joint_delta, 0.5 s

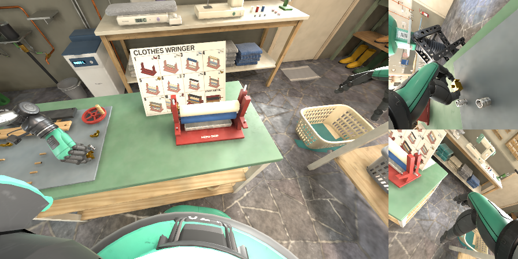R joints 65 94 -58 103 102 -56 -14, 465 -436 252, 0 1 -100, 93 36 0, 96, tips 15 -12 123, 21 106 124, 4 106 125, -13 107 122, -28 104 102. L joints 34 86 -60 80 127 -87 -172, 302 462 38, 25 -34 -91, 82 58 1, 13, tips 15 -27 124, 16 -66 125, 6 -44 69, -10 -40 61, -21 -40 55. Torso joints 282. Base. Head 6 50. Camera 113 8 546, 57 7 -82, 11 -99 -1

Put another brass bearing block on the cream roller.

R500499500499500500500500t500500500r500500500 L540598557656563500655487t501481495i503520493m500500495r500499496l500499497 B500500500
